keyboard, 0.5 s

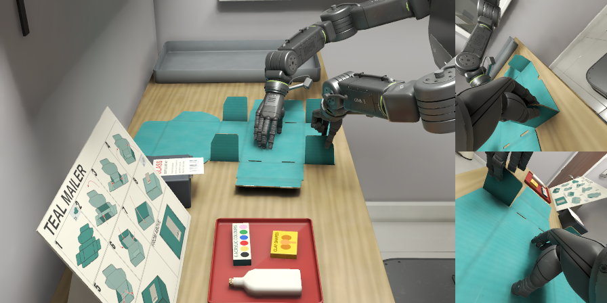R 104 706 1424, -2 100 -1, -36 -1 -93, 81, tips 13 -6 103, 18 89 104, 3 91 105, -10 90 103, -23 87 86. L 225 660 1297, -14 99 1, -1 0 -100, 0, tips 13 -32 105, 20 -44 106, 5 -46 106, -8 -34 55, -18 -33 50. Camera 719, -1 46 89, 100 3 0

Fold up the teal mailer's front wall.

R> x1 middle 1 -2 1 L> a13 r10 w1 e1 l3 thumb 1 -7 -3 index -1 4 -1 middle 0 4 -2 ring 0 0 -4 little 1 0 -2
